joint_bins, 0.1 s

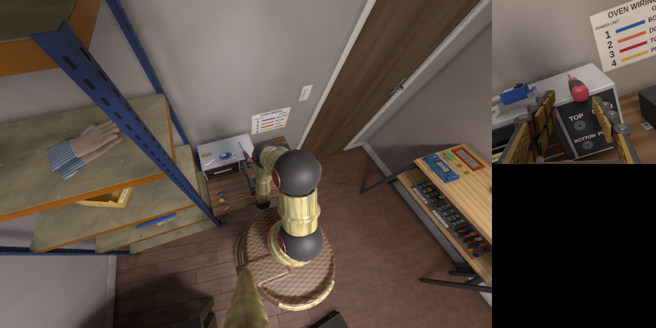R joints 1 38 87 70 0 -97 16, 536 -10 21, 99 -2 -15, -6 -96 -28, 56. Torso joints 438. Base. Camera 42 172 1002, 46 -15 -88, -30 -95 0

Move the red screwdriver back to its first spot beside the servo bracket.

128 108 121 151 128 152 128 108 128 128 128 128
